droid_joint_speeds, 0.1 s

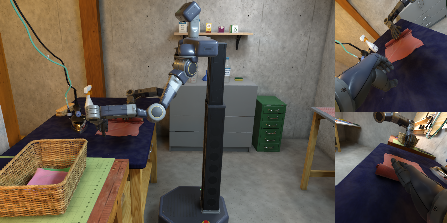R joints 44 30 -52 61 82 -92 -77, 416 -126 857, -31 36 -88, 20 93 31, 29, tips 56 104 75, 26 142 99, 4 153 102, -18 145 97, -40 122 85. L joints 42 50 -36 48 78 -100 -96, 524 280 938, 2 -26 -97, -9 96 -26, 30, tips 15 -24 124, 21 -69 125, 4 -69 125, -12 -70 122, -27 -72 109. Torso joints 673. Base. Camera 134 1609 1511, 3 -95 -32, -100 -3 0

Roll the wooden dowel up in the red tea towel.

[-0.10, -0.01, 0.01, 0.03, 0.00, 0.07, 0.07, 0.70, 0.000, 0.000, 0.000, 0.000, 0.000, 0.000, 0.000, 0.000, 0.000, 0.000, 0.000, 0.000, 0.000, 0.000, 0.000, 0.00, 0.00, 0.00, 0.00, 0.00, 0.00, 0.00, 0.69, 0.000, 0.000, 0.000, 0.000, 0.000, 0.000, 0.000, 0.000, 0.000, 0.000, 0.000, 0.000, 0.000, 0.000, 0.000, 0.000, 0.000, 0.000, 0.00]
